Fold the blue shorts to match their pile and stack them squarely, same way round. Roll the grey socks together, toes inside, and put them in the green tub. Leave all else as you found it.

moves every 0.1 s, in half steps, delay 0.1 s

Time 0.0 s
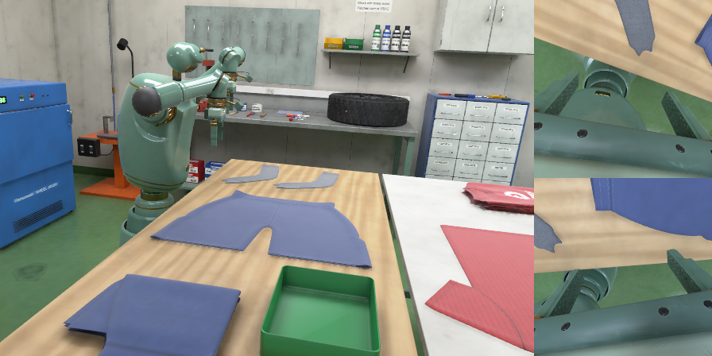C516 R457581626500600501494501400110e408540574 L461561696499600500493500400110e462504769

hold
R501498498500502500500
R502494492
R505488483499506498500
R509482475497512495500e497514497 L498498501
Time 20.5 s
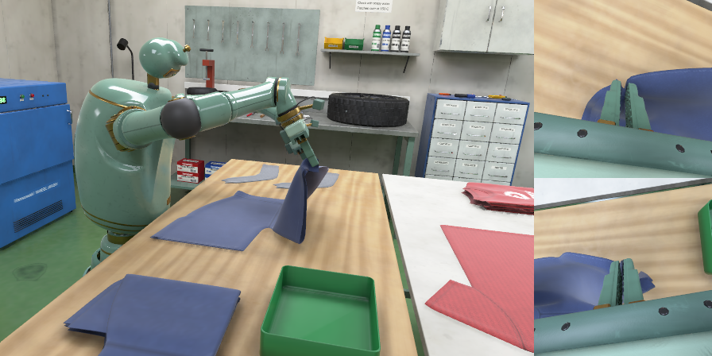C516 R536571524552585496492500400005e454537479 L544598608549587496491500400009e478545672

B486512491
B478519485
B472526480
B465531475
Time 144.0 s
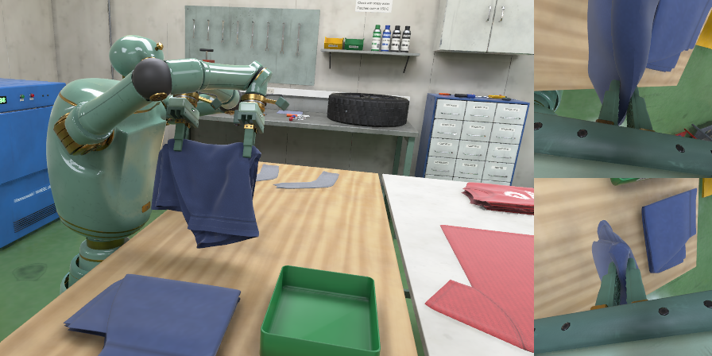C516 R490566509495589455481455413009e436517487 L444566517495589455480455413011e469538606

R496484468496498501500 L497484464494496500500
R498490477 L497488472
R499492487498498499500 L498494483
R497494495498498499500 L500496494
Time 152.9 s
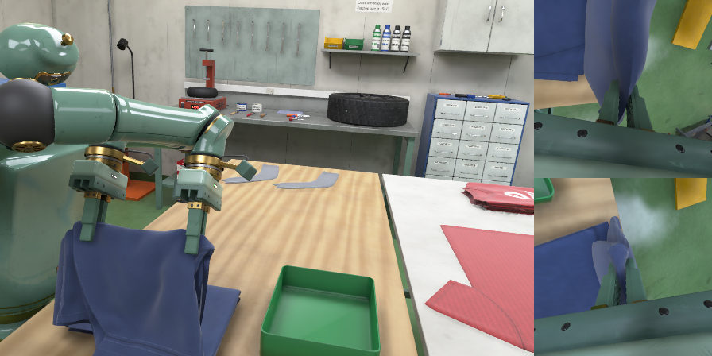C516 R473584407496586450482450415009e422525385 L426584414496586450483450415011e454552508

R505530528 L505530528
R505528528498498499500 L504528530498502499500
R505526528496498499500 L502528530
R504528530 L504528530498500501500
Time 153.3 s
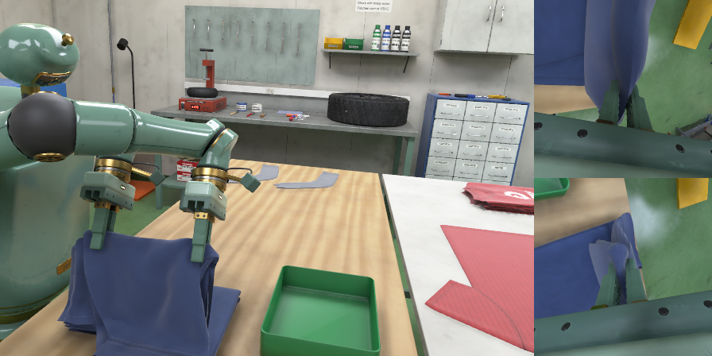C516 R474591413495586449483449416009e426529390 L427591420495585448482448416011e456560515

R504528530498500499500 L504528530
R504526530 L504528530
R504526530498500501500 L504528530498500499500
R506526533 L504528532
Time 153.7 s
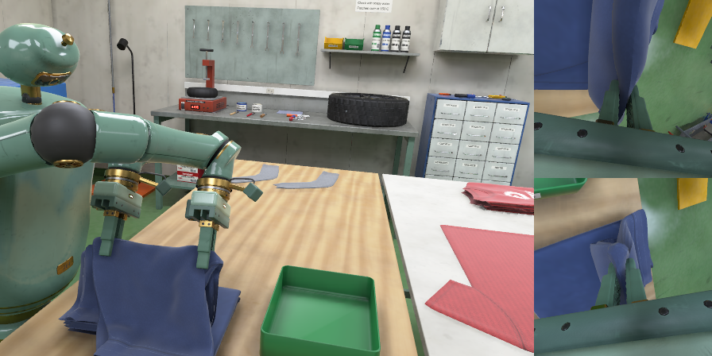C516 R475597419495585447483447417009e430533397 L429597427495585447483447417011e458565522

R506526533498500499500 L506526533498500501500
R506526531496500499500 L504526530498500501500
R504528530 L504526530
R504526530 L504528532498500499500
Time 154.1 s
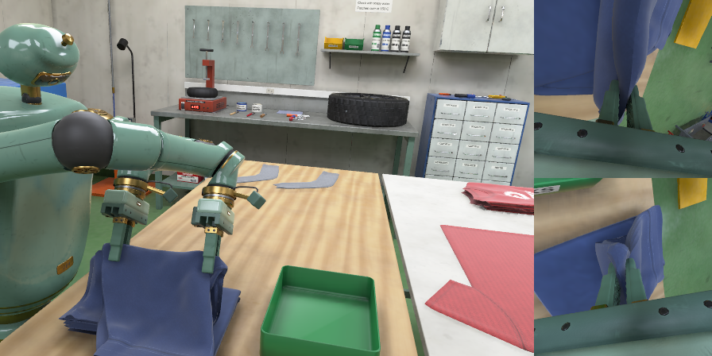C516 R477603426495584446483446418009e433537404 L430603433495584446483446418011e458571530

R504526530498500499500 L504528532
R506526531 L504526530498500501500
R506526533 L506526531
R506524533498500499500 L506526533498500499500
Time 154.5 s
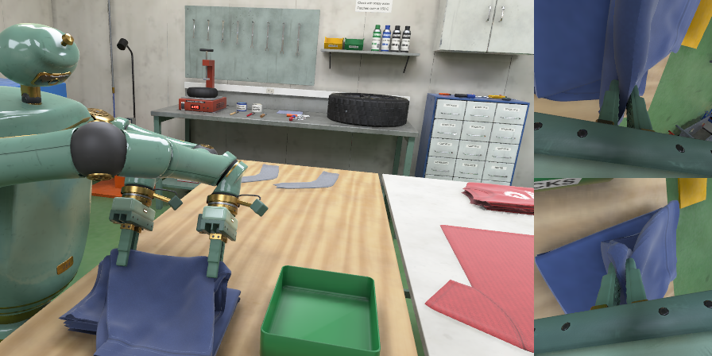C516 R478609432494583445483445419009e435542412 L431609439495583445483445418011e457576539

R504524530 L504526532e487530540
R504526530498498499500 L504526532498500499500
R506526531 L506524531
R506522531498500499500 L504522530498500501500
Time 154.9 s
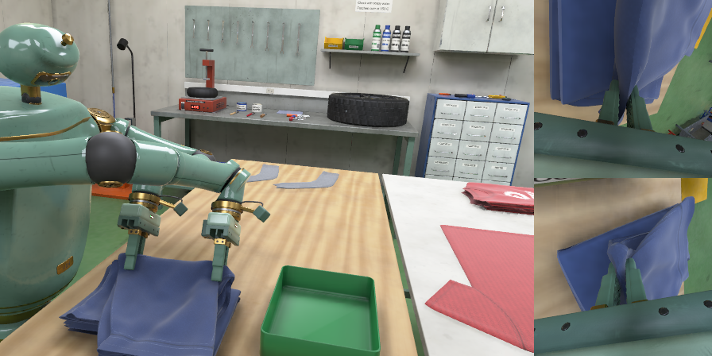C516 R479616440494582444483444419009e436548420 L433616447495582443483443419011e454582548

R505520528 L503522528
R503518526498500499500 L504518524
R503516521 L503516521
R502512517 L501514519
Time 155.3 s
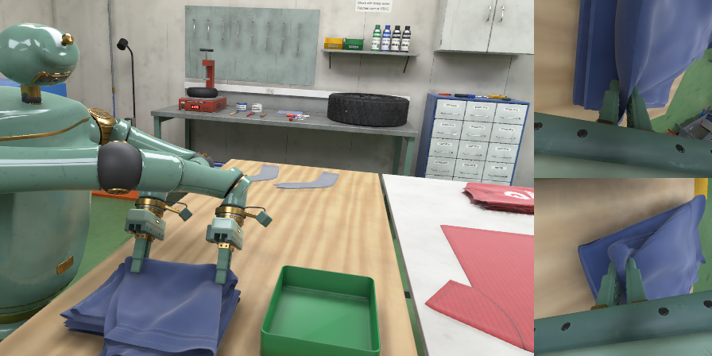C516 R481620446494582443483443420009e436553428 L434620453494582443483442420011e451586555

R502510515 L502512515
R501506511 L501506511498500499500
R500504508 L502504509
hold
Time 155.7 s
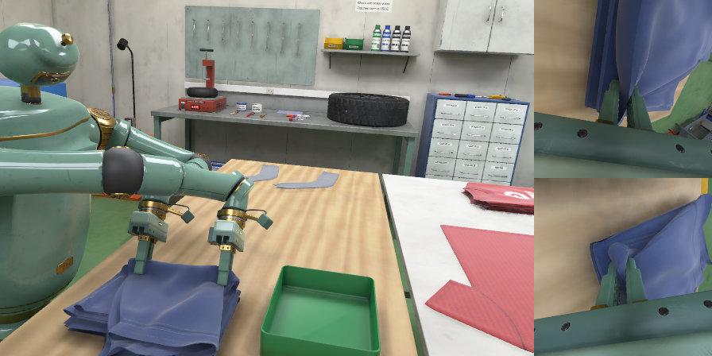C516 R481623449494581442483442420009e435556432 L434623456494581442483442421011e449587560

R499500502500500500500
hold
hold
R499500502500500500510 L499500502502500501510
R499498502500500500517 L500498500502500501515
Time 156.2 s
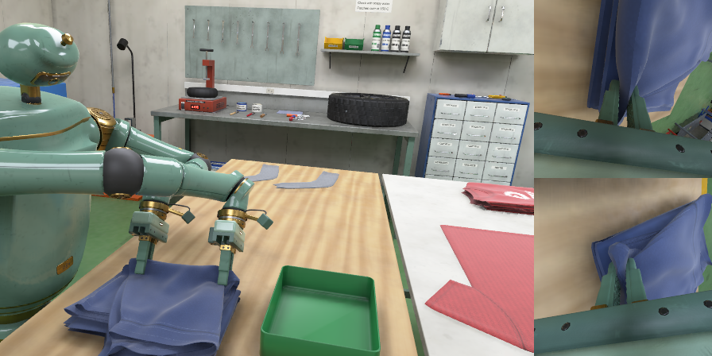C516 R481623449494581442483442420009e435557433 L435623457494581442483441421011e449588560

hold
R498498499502500501527 L498496499500500500510
R498496499
R499496502 L498496499
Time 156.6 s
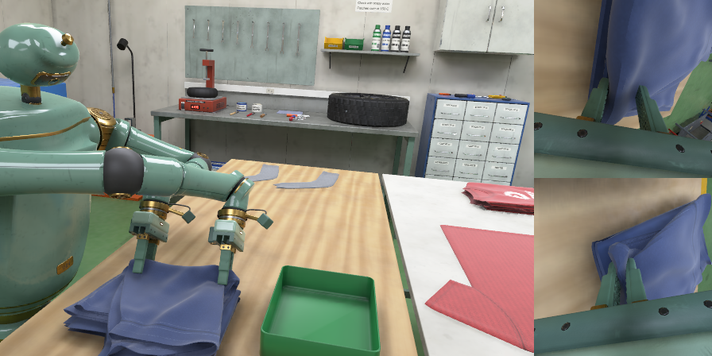C516 R481623450494581442483442420009e435557433 L435623457494581442483442420036e449587560

R500492506e499506502 L499494504
R501486511e498506506 L500492506
R502476517 L501488511
R502466523498500499503 L500484516
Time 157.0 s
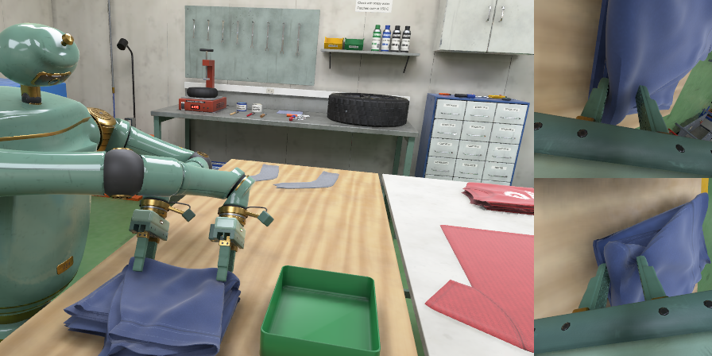C516 R481621451494582443483442420036e435557433 L435622458494581442483442420036e450586561

R501456527 L501478521
R500452523502500501503 L502474523500500500503
R499448510508500500500 L502472523
R495446497515500498500 L501472521
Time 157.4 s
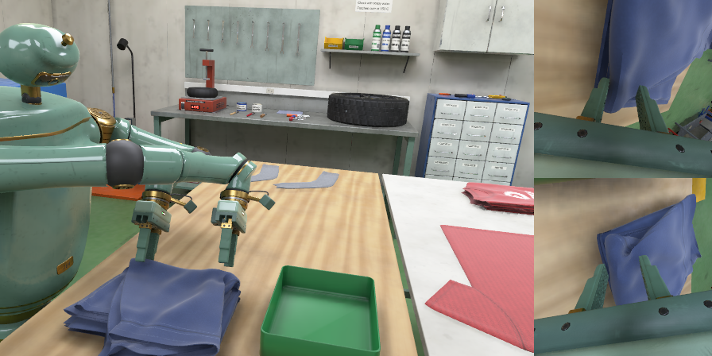C516 R482612456494582443483442420042e434553438 L435618462494581442483442420039e449583565

R490444477521502497500 L500470516
R484444460525502498505 L501468513
R479446447527500499500 L498470508504500499500
R475450439527500501503 L497472503508500500503
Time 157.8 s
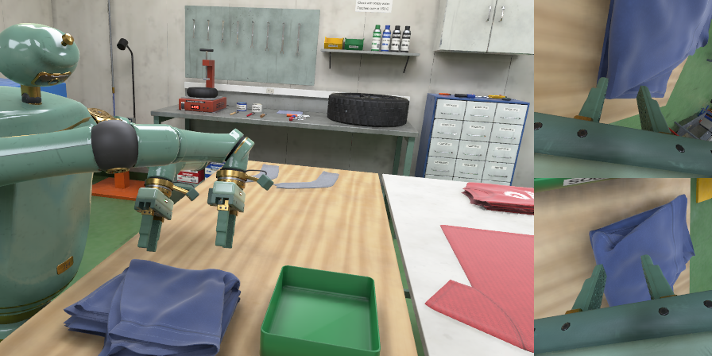C516 R480601452495589455482455413047e435541423 L436611466494581442483442420039e449578569

R471462436527502501500 L495474497510500501500
R473472437525502500500 L493476494513500499500
R475480437521502499500 L489476493515500498500
R475488439515500498500e470508411 L486474492515502500504
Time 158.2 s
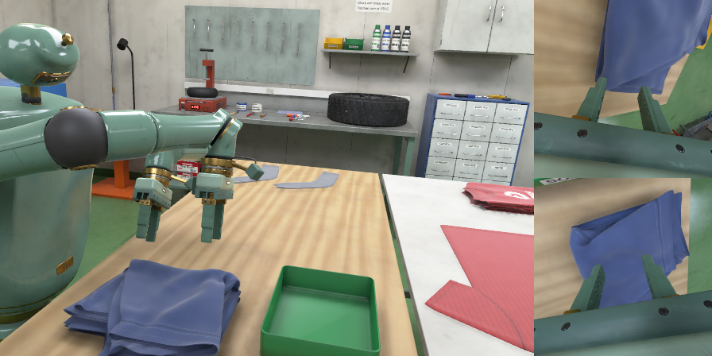C516 R475592439496596473482473405050e430535398 L435605466494585448483448416042e453570564

R474492441513500499500 L484474490515502500500
R475492439513500499503 L485474486515500500500
R475492439513500499500 L484474483515500500500
R473494439511500499500 L481476485515500500503
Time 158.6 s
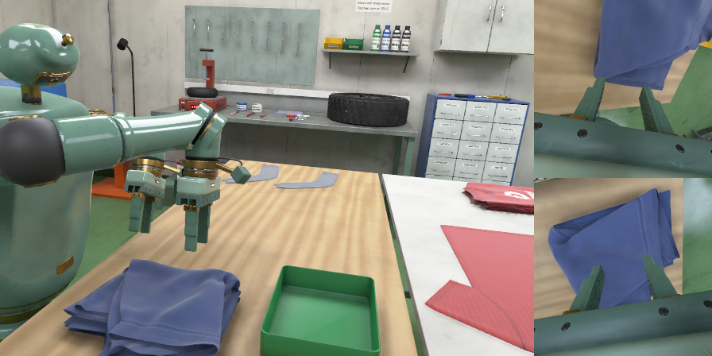C516 R470590428497599483481483403051e423536379 L432601464494590457482457412046e457560555

R473492437511502499500 L483476485515500500500
R471494436513502499503 L484476483515500500512
R472494435513500499500 L486476482515502500500
R470494434511500499500 L486476482513502499514
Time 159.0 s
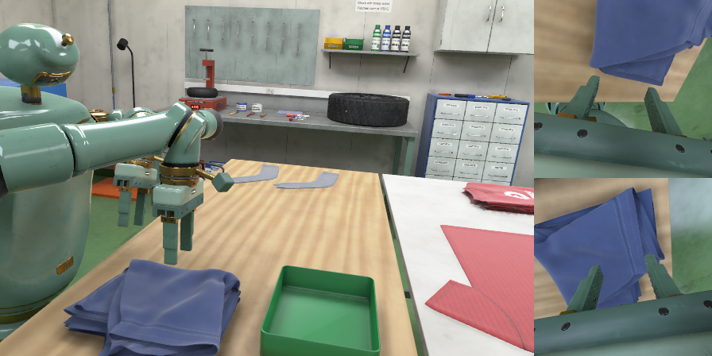C516 R464588412499600494480494402056e413539365 L428595460495595469482468407061e459549544

R470496434511500499500 L486476482513500497500
R470496434511500499500 L487478480511498497513
R471496432511500499500 L486478476511500497500
R469496432511500499503 L486478476511500497512
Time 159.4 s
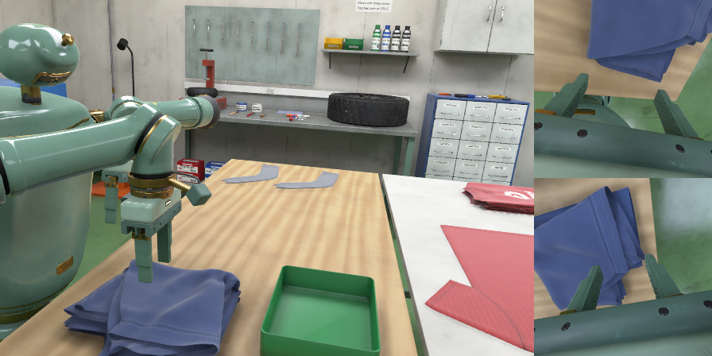C516 R458587397501600502481503402056e400542353 L425590456496597478482478404088e457540534

R471498436511500499500 L488480476511500499500
R474498441511500499500 L489482478509500498507e487480457
R476498450508500500500e458520480 L491486481507500498500
R480498459506500500500 L492488485506500500503
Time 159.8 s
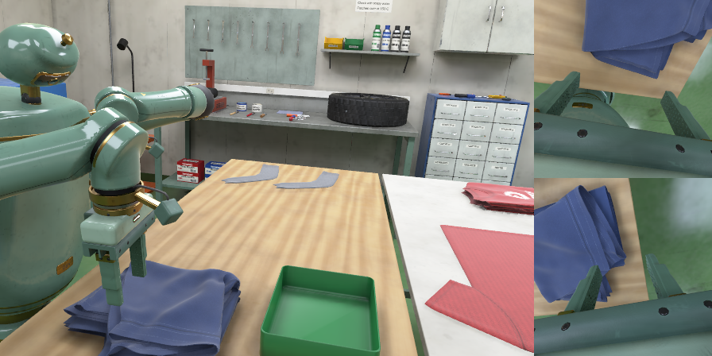C516 R453586385502599510481510402059e387546346 L423586451497599486481485403107e455533524

R487500472 L494492490504500499500
R492498483502500499500 L498494493
R496498493
hold
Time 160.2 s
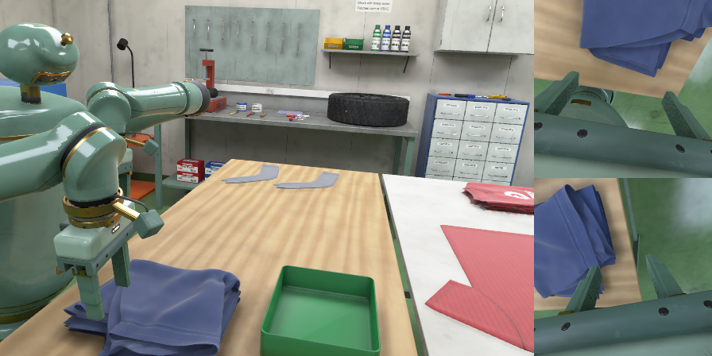C516 R450586376503599515481515403059e381549343 L422584448498599490481490402110e453530520

hold
hold
hold
L498500499
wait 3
B500501500
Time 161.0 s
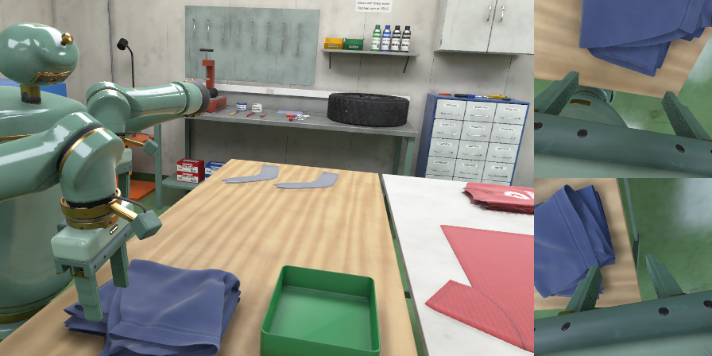C516 R449586376503599515481515403059e381549343 L422584447498599490481489402110e453530519

B500504500
B500509499
B499514499
B499519499
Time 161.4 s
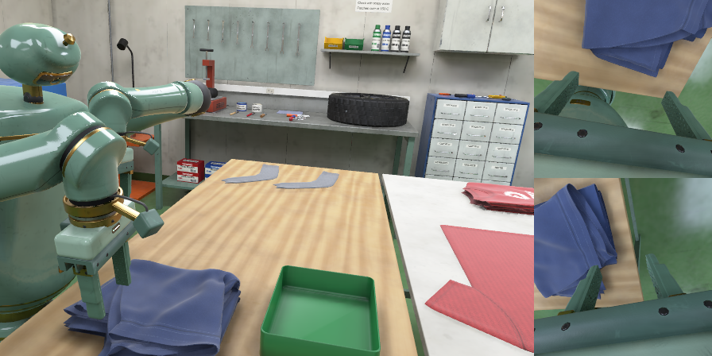C516 R450586378503599515481516403059e381549345 L422584450498599490481490402110e453530521

B499524498
B499528497
B498533497
B498537497
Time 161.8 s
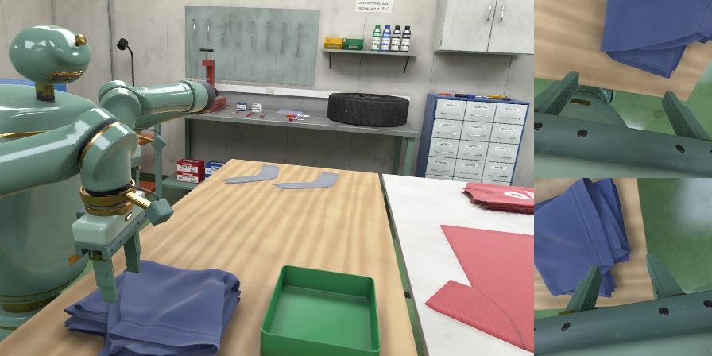C516 R451586389503599515480515403059e382549355 L423584460498599490480490403110e455530531

B498541497
B498546497
B498549496
B498553496
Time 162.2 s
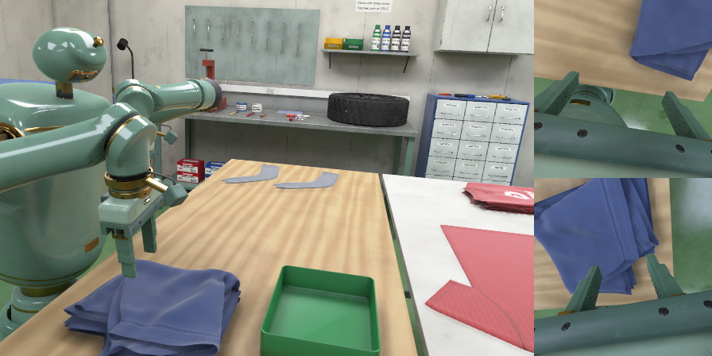C516 R453586407504599515479515403059e383549373 L426584479498599490479490403110e458530548

B498556496
B498559495
B497561495
B497566495
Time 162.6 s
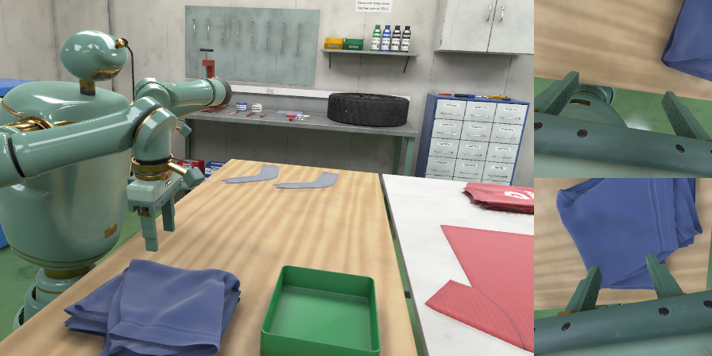C516 R455586430504599515478515404059e386549396 L430584502498599490478490403110e463530570

B497567495
B497568495
B497569495
B497571494
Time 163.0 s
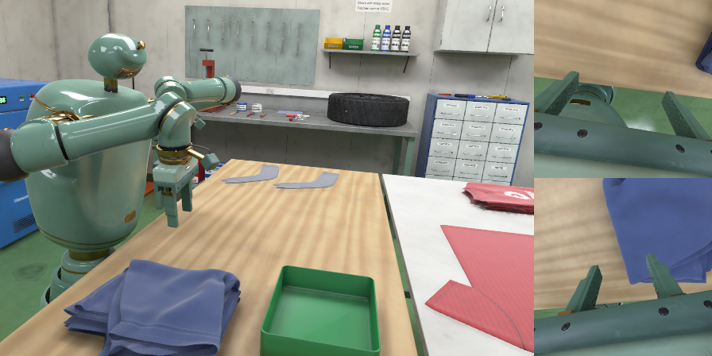C516 R459586458504599515477515404059e389549425 L435584530498599490476490403110e468530597

B498572494
B498572495
B497573495
B497573494
